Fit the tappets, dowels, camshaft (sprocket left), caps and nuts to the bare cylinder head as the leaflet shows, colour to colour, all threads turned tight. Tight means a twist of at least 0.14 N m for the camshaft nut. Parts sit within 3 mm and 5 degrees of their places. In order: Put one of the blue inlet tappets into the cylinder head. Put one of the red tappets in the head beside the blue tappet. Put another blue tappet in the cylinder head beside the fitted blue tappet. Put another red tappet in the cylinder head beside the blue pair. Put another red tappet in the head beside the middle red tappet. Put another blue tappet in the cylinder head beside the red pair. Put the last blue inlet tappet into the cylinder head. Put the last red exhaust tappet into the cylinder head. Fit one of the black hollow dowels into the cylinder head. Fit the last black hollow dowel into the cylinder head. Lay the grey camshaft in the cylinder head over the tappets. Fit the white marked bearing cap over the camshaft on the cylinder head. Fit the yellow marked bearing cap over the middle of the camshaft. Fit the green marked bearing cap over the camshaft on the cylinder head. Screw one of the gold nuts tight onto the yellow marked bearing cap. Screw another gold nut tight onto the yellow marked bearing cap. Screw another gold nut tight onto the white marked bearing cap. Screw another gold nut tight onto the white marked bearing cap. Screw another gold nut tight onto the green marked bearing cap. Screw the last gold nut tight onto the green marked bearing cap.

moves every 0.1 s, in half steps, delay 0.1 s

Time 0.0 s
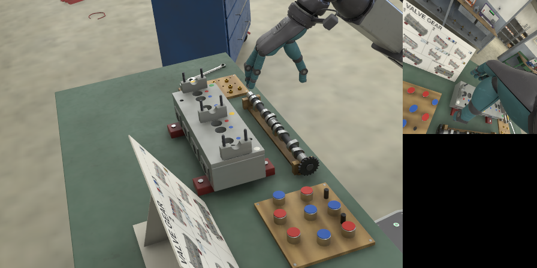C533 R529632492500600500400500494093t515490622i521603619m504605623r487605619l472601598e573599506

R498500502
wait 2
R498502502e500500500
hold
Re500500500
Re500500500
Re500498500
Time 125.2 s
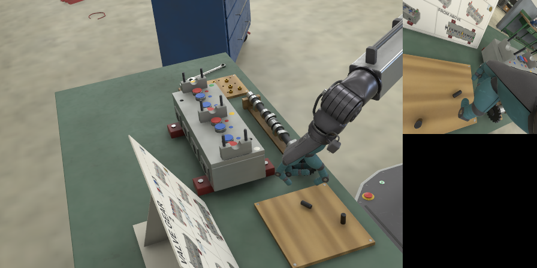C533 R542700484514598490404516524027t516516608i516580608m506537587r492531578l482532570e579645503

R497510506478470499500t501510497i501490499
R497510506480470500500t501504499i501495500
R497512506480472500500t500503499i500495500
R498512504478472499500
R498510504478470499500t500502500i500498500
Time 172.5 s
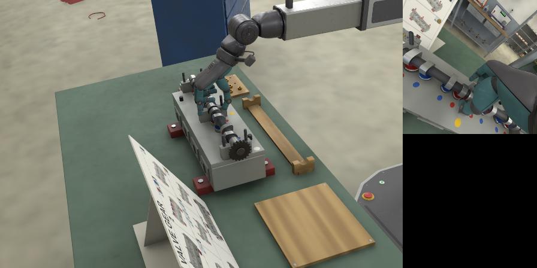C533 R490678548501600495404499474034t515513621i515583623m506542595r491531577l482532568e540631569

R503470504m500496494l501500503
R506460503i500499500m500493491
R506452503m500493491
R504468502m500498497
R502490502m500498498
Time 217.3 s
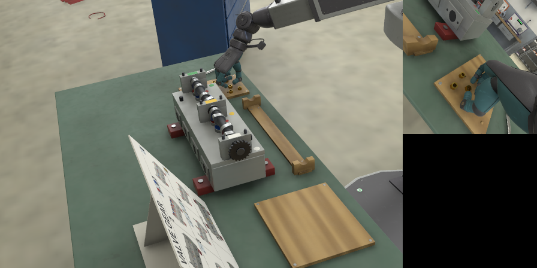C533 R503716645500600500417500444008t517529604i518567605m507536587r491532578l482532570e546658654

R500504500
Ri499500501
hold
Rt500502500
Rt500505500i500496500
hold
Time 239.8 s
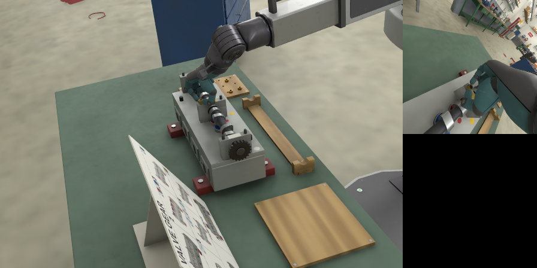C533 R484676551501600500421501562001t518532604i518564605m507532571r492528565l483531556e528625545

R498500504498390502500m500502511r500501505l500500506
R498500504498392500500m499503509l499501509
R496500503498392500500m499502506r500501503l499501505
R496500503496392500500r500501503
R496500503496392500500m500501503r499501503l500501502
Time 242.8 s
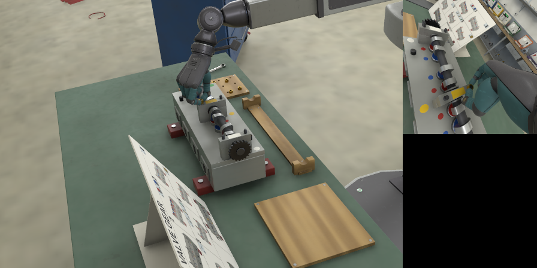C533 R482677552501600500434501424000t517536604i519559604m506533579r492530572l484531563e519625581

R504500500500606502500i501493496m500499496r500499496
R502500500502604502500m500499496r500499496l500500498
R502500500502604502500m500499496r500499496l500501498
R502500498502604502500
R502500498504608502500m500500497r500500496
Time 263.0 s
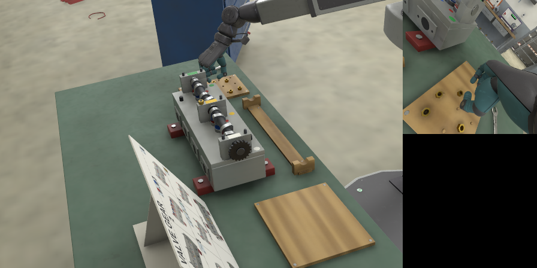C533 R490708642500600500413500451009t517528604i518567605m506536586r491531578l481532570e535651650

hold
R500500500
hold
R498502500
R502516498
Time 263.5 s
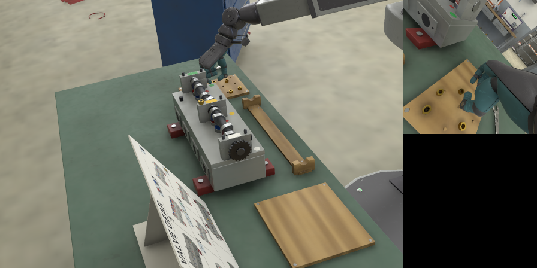C533 R490709643500600500413500451009t517528604i518567605m506536586r491531578l481532570e535652651

R506528497
R504530499
R502526498
R500522498502498500500
R500520500
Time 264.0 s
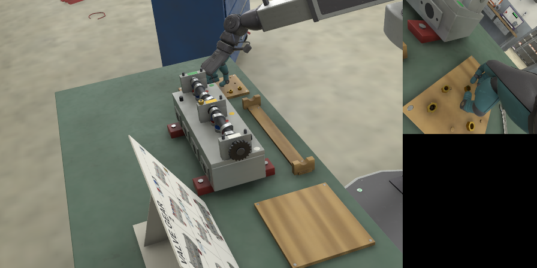C533 R492716642500600500413500451009t517528604i518567605m506536586r491531578l481532570e536657651

R498512500500500500500
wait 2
Rt500502499i500499500
Rt500505500i500496500
hold
R500502500t500504500i500496500
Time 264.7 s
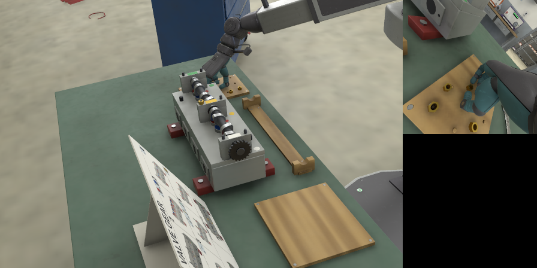C533 R491717642500600500413500450006t517530604i518566604m506536586r491531578l481532570e536659650

Ri500496500
Ri500496500
Rt500502500i500496500
Rt500503500i500500501
Rt500501499i500499499l501500500
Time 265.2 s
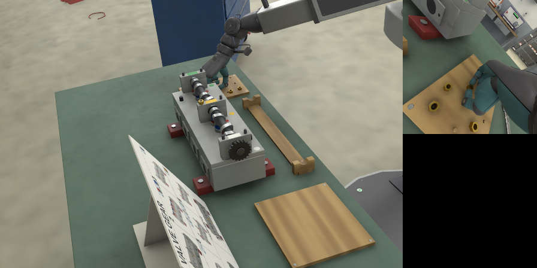C533 R492717642500600500413500450000t517534604i519560604m506536586r491531578l481532570e536660650

Rt501503497i501496497m500499496r501499496l501500497
Rm500498496l502499496
R498492500t501504498i501495498m500498496r500499496
R498480500i501495498m500498496r500499496l502500496
R498474498500498500500m500498496r500499496l501500496
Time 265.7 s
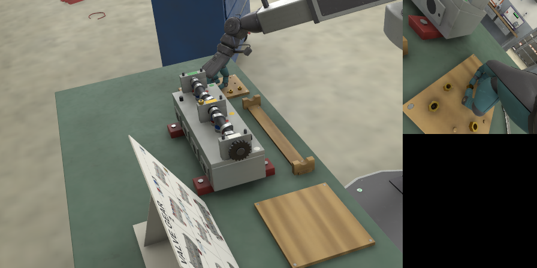C533 R492717642500600500413500450000t518535603i519559603m507535583r492530575l483531566e536659650

R500472496500492500500m500499496r500499496
R500462486500482500500m500499496r500499496l501499496
R499452476500474500500m500499496r500499496l501500496
R500448466500468500500m500499496r500499496
R501444462498464500500m500499496r500499496l500500497
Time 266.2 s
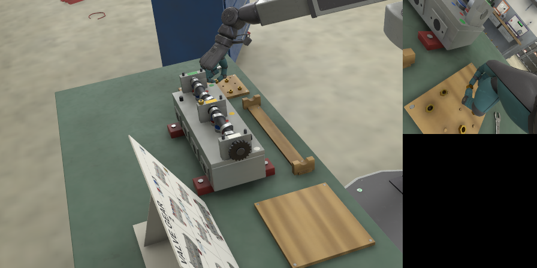C533 R492707639500600501420500440000t518536604i519559604m507533577r492529570l484531560e534651650

R501442458498462500500m500499496r500500496
R501442458500462498500
R501444460500464498500m500500497r500500497
R499444460498464498500
R499444458498462498500
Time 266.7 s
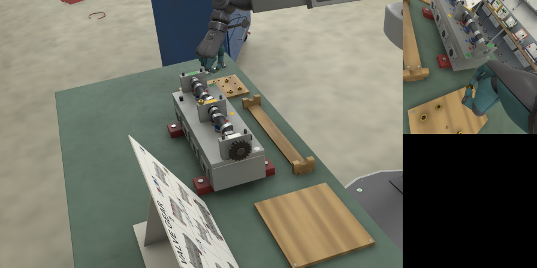C533 R493691628499600501446500416000t518536604i519559604m507531571r492528566l483531557e528637646

R499444458498462500500
R502448454498462500500
R502452450500462498500
R501456446500464498500
R501462442498464498500
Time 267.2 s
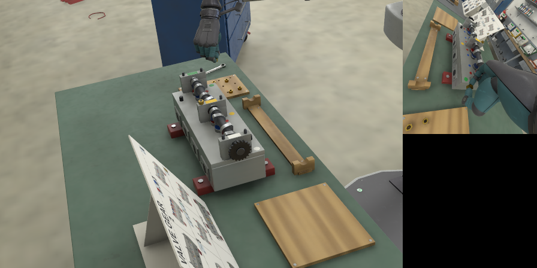C533 R493676616499600500479500402000t518536604i519559604m507532570r492528565l483531557e520624638

R500470436498462500500
R500480434500462500500
R502486432500464498500
R503492430498464498500
R503498428498462500500
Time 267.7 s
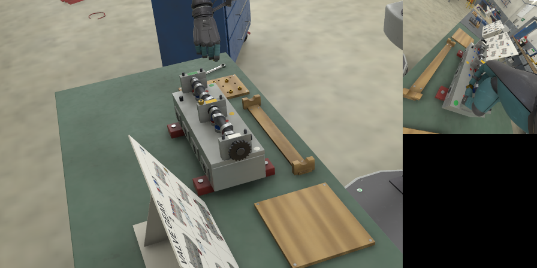C533 R494668598499600501515501401000t518536604i519559604m507532570r492528565l483531557e511618622

R503500430500462500500
R503500430500464498500
R501500430498464498500
R501502430498464500500
R503500430500464500500
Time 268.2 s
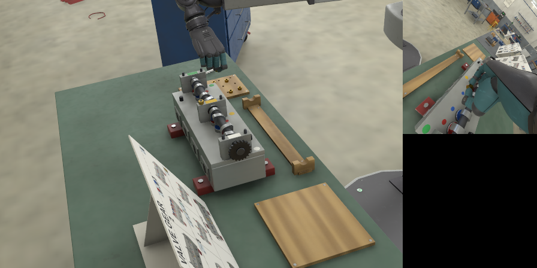C533 R495668578500600500549500413000t518536604i519559604m507532570r492528565l483531557e503618601

R505500430500464500500
R502500434500464500500
R501500440500470498500
R502502450498476498500
R500510468498486500500
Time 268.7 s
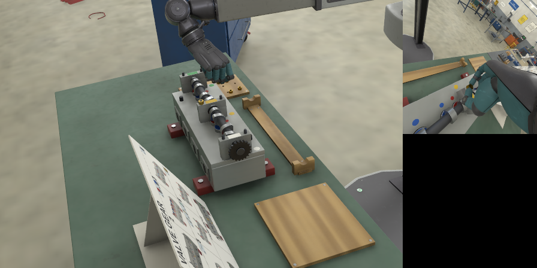C533 R496668559500600500575500434000t518536604i519559604m507532570r492528565l483531557e498618579

R500516484
R501512494
hold
R498500502
hold
hold
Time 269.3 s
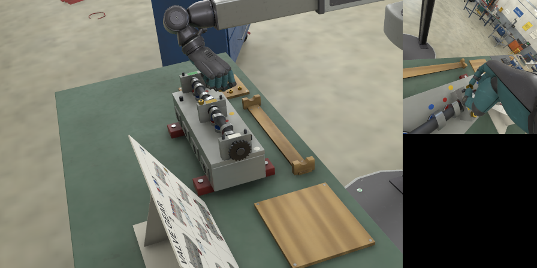C533 R496671554500600500579500439000t518536604i519559604m507532570r492528565l483531557e497620574

R498508504
R495516505
R496514503
R498510502
R500506500
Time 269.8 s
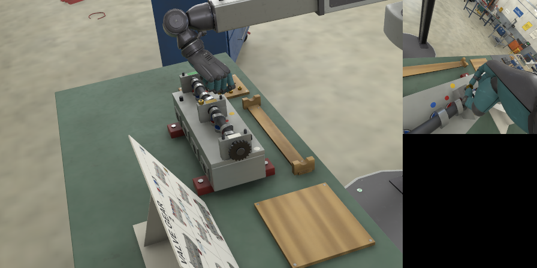C533 R496673555500600500579500439000t518536604i519559604m507532570r492528565l483531557e496622574

R500504498
R500504496
R500504498
R500504500
R498506502
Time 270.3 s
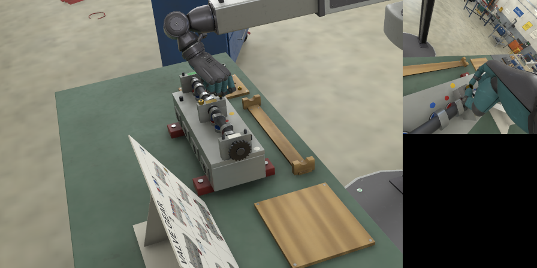C533 R496675554500600500579500439000t518536604i519559604m507532570r492528565l483531557e496624574

R498508502
R500506502
hold
R498502502
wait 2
R498502502500542500500
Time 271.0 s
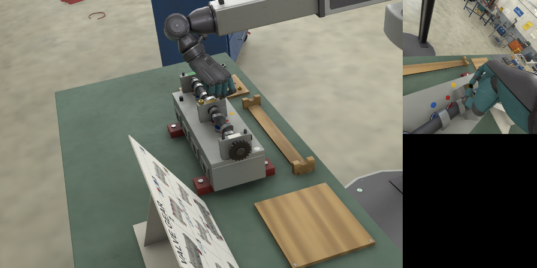C533 R496676555500600500579500439000t518536604i519560604m507532570r492528565l483531557e496625574

R498502502500586500500
R500502504500600500500
R500502504500602502500
R500500504500604502500
R500500502498604502500
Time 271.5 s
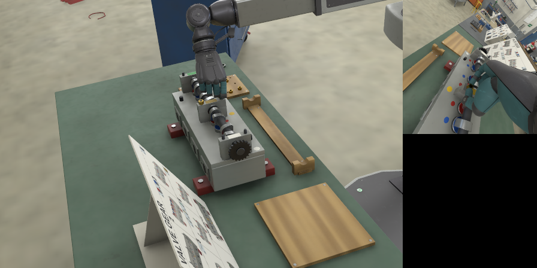C533 R496676555500600501510501401000t518536604i519559604m507532570r492528565l483531557e511625585

R502502502498602502500
R502502502500604502500
R502500502502604502500
R502500500501602504500
R502500500500602504500
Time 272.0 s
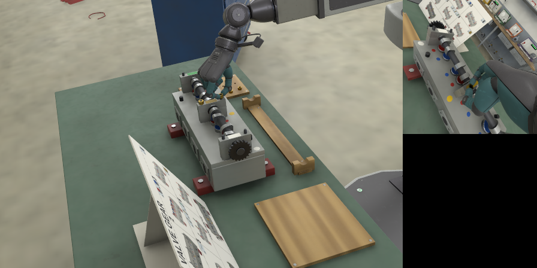C533 R496676556501600501423501437000t518536604i519559604m507532570r492528565l483531557e537624583

R502500500500602502500
R502500498502602502500
R500500498504604502500
R500500498502604502500
R500500498502604502500
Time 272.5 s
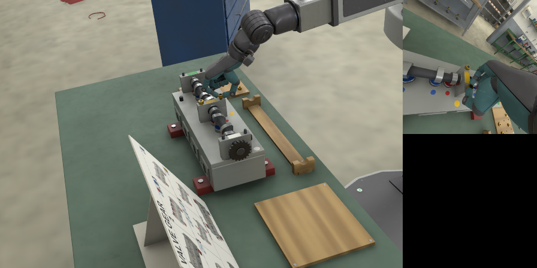C533 R497676556501600499404501529000t518536604i519559604m507532570r492528565l483531557e548624564

R498500498502602500500
R498500498502602500500
R498500498502604498500
R496500498502602498500
R496500498502602498500
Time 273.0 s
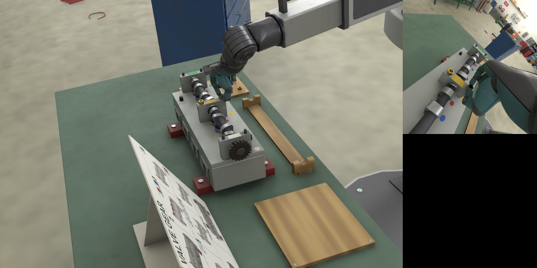C533 R498676555499600499471501596000t518536604i519559604m507532570r492528565l483531557e534625544

R496500498502596498500
R496498500502560496500
R496498501500520496500
R498500502
hold
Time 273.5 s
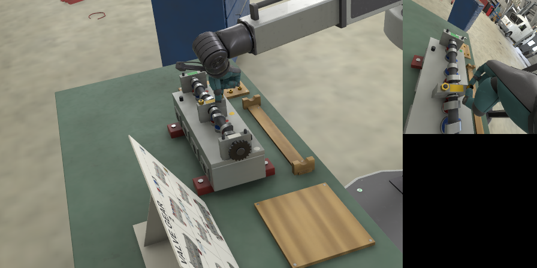C533 R497676555500600500526500597000t517536604i519559604m507532570r492528565l483531557e516625538

Rt500502499i501496498
R498498502500496500500t500501499i500498499r500500499
R498498502500492500500t500499500i500501500r500500499
R498498502500484500500r499500500
R498496502500472500500t500499500i500501500r499500500
R500496502500440500500t500499500i500501500r500500499
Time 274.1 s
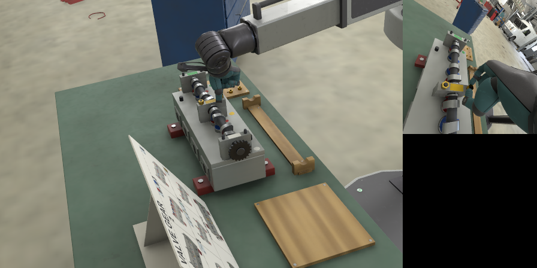C533 R497676555500600500516500599000t517535604i519561605m507532570r492528565l483531557e518625538

R500498502500408500500t500496501i499503500r500500499
R500498502500394500500t500496501
R500500504500392500500t500497499i500502500
R500500504500392500500t500500499m500501508r500500503l500500506
R500500504498390502500m500502509r500502507l500500505
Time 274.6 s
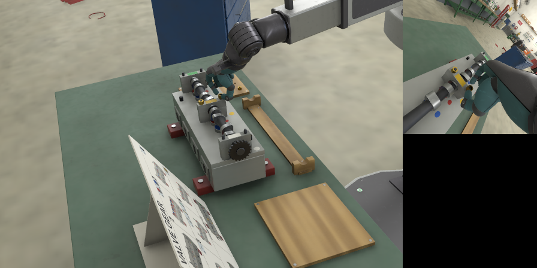C533 R497676556501600501433500574002t517531604i518564605m507532570r492528565l483531557e538624547

R500500504498390502500m500502509l499501509
R498500502498392502500i499500500m500503509r500501505l500501505
R498502502498394500500m499503508r499501503
R498502504498396500500r499501503l500501502
R496500503496394500500r499501503l500501502
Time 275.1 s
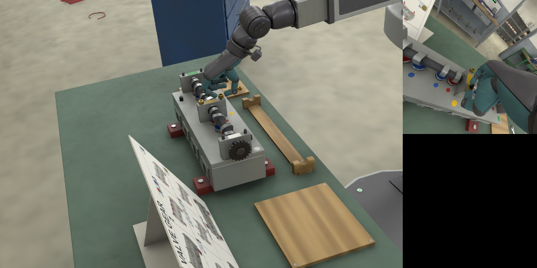C533 R497676556501600502402502480003t517532604i518564605m506535585r492530574l483531565e547624569

R494500501496392500500r500501503l500501502
R496500500496390500500l500501502
R496500500496392500500l500501502
R496500498496390498500r500500501l500500504
R496502498499388496500l500500503
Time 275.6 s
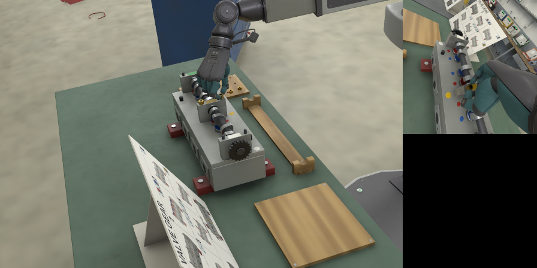C533 R496676556499600501467501406004t517532604i518564605m506536586r491531577l482533568e530624586

R496502498499390496500l500500501
R498502498499392496500l500500501
R498502498499390496500
R498500498500396496500
R498500498500432496500
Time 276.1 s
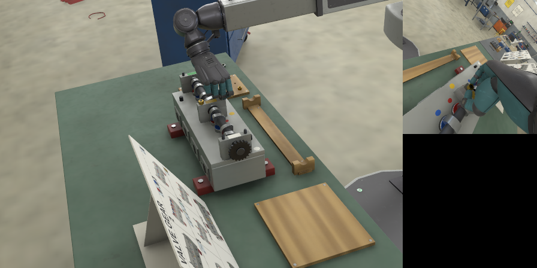C533 R496676555499600500565501424004t517532604i518564605m506536586r491531579l482532570e503625580

hold
R500500500500496498500
hold
Rt500501500i500499500
R500500502500504500500t500505500i500495499
R500500502500508500500i501495499
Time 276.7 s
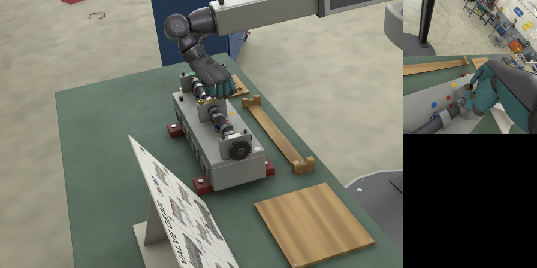C533 R496676555500600500579500438003t517532604i518564605m506536586r491531579l482532570e497625574

R500498500500514500500i501495499
R500500500500524500500t501500500i500499500
R500500502500556500500t500499499i500498499r500500498l500500499
R500500504500590500500t501502497i501496497m501499496r500499496l501499497
R500500504500606502500t501505497i501494497m501498496l502499496
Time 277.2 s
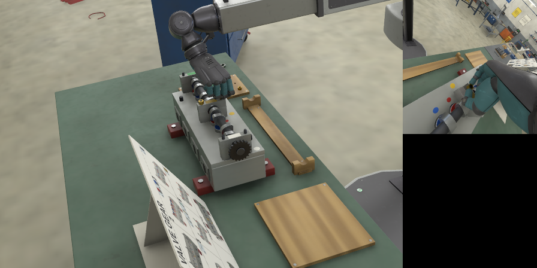C533 R496676555500600500560500420000t517534604i519561604m506536586r491531579l482532570e501625579

R500500504500610502500i501495497m500498496r500499496l502499496
R501498504498610502500t501506498i501494497m500498496r500499496l502499496
R501500504500610502500i501494497m500498496r500499496l501499496
R502500502500610502500m500499496r500499496l501499496
R502500502500610504500m500499496r500499496l501499496
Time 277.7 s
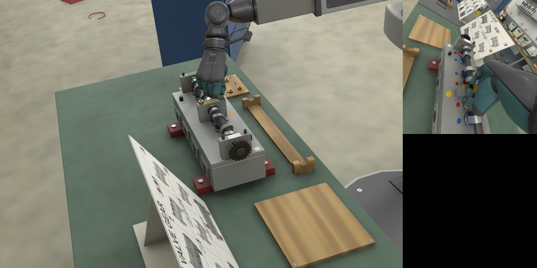C533 R496676556501600501463501407000t518536603i519560604m507533580r492530573l484531564e527625586

R502500502501606504500t500506497m500499496r500499496
R502498500502604502500m500499496r500499496l500500498
R502498500502604502500m500499496r500499496
R502500500501604504500
R502500498501604504500i501493497m500500497r500500496l500501499
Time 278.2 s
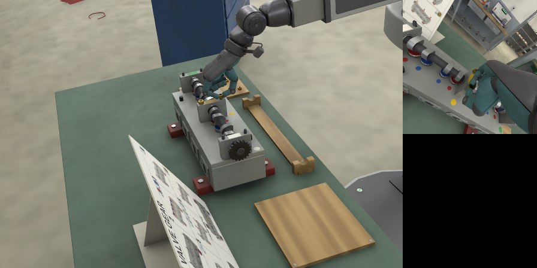C533 R497676556502600500401502483000t517536604i519560604m507532574r492528568l484530559e547624572

R500498498502608502500
R500498500502610500500
R500500500504610500500m500501498r500501497l500501500
R498500498504610500500
R498500498502610498500
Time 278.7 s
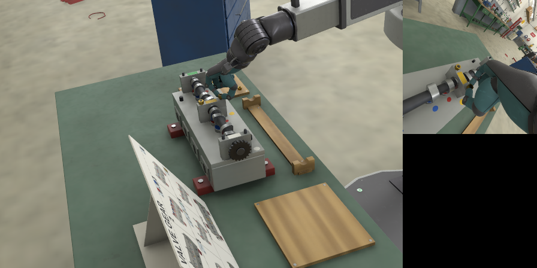C533 R497677556500600499435501576000t518536604i519560604m507532571r492528565l483531557e541625549

R498500498502610498500
R498500500502608498500
R498498500502576498500
R498498500500532496500
hold
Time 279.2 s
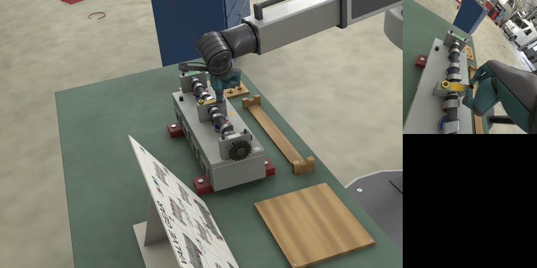C533 R497677555499600500523500597000t517536604i519560605m507533570r492529564l483531557e518625538

hold
R498498502500496500500t501504498i501496498
R500498502500492500500t500501499i500499499r500500499
R500496502500484500500t500499500i500501500r500500501l500499500
R498496502500472500500r499500500l500500499
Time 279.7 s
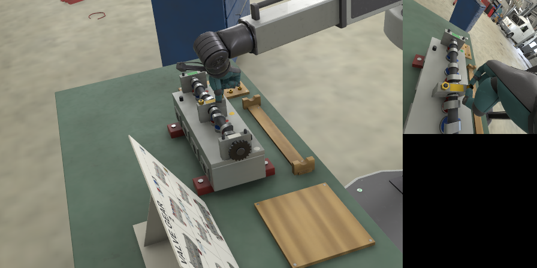C533 R498676555500600500523500597000t517536604i519560605m507533570r492529564l483531557e517625538

R500496502500440500500t500499500i500501500r500500499l500501500
R500498504500408500500t500498500r500500499l500501500
R500498504500394500500t500496500i500503500
R500498502500390500500t500496500
R500500502500392502500m500500501r500500501l500500501
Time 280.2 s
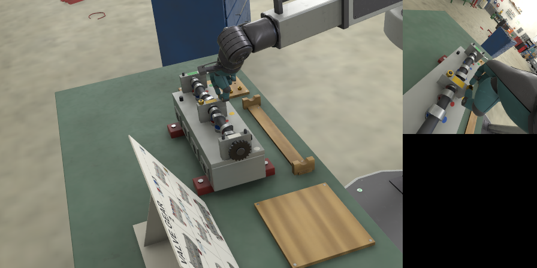C533 R497676555501600500458501591000t517533604i518562605m507533570r492529564l482532556e534624543

R500502504500392502500t500500499m500501508r500501507l501499506
R500502504498390502500t500501500m500502509r500501506l501499508
R498500502498390502500m500502509l500500506
R498500504498394502500m500503508r499501503l500500505
R496500503498396500500m500502507r499501503l499502507
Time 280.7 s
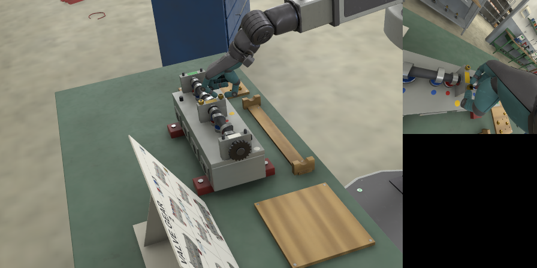C533 R497676556501600501401501510003t517531604i518564605m507534578r492530571l483531563e548624565

R496500503498396500500r499501503
R496500501496392500500m499501503r500501503l500502505
R496500500496390500500r500501503l500501502
R494500499496390498500r500500502l501500502
R496500498496390498500m500500501
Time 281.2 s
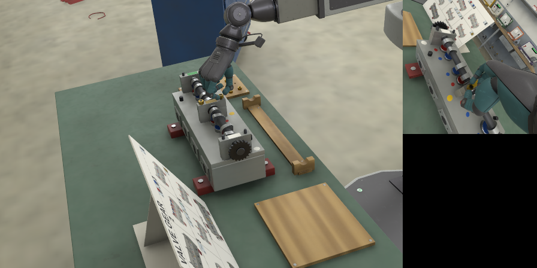C533 R497676556499600502440501420004t518532604i518565605m506536586r491531577l482532569e535624584

R496502498498390498500
R496502498499390496500
R498502498499392496500
R498502500500392496500
R498502500500394496500
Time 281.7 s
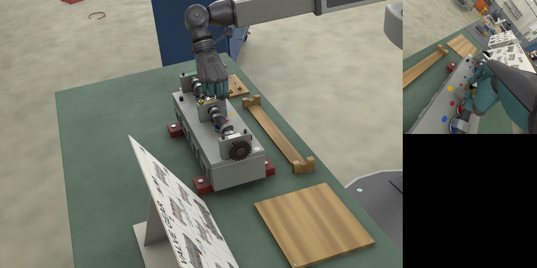C533 R496676555498600500538501408004t517532604i518565605m506536587r491531578l482532570e508625583

R498500498500432496500
R500500498500476496500
hold
hold
R498500502500504500500t500501500i500498500
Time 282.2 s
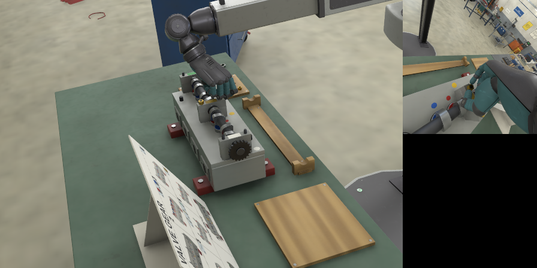C533 R496676555500600500579500439004t517532604i518565605m506536587r491531578l482532570e497625574

R498500502500508500500t500505500i500495499
R498500500500516500500
R498500500500528500500i501495499
R500500502500560500500t500498499i500499499
R500500504500592500500t500500498i500497498m500499499r500500498l500500499
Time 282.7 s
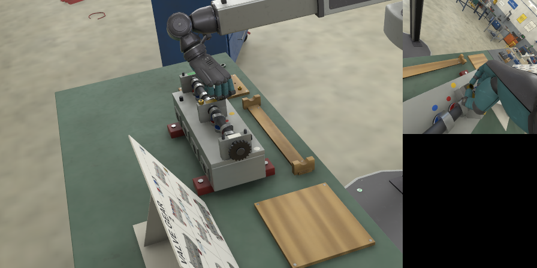C533 R496677555500600500570500429000t517535604i519561605m506536587r491531578l482532570e499625577

R500500504500606500500t501503497i501495497m500498496r500499496l501499497
R500500504500608502500t501505497i501494497l502499496
R500500504500610504500t501505498m500498496r500499496l502500496
R501498504500610504500t500506498i501494497m500498496r500499496l502500496
R502498502500610502500m500498496r500499496l501499496
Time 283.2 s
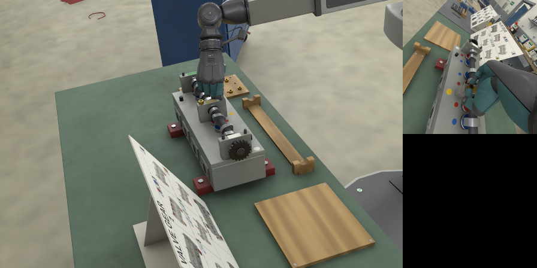C533 R496677555500600501481501402000t518535603i519559604m506534583r492530575l483531566e522625586

R502500502500610502500i501493497m500499496r500499496l501499496
R502500502500606504500m501499496r500499496l501500496
R502500500501604504500m501499496r500499496l501500497
R502500500502602502500m500499496r500499496l500500497
R502498500502604502500t501505497m500499496r500499496
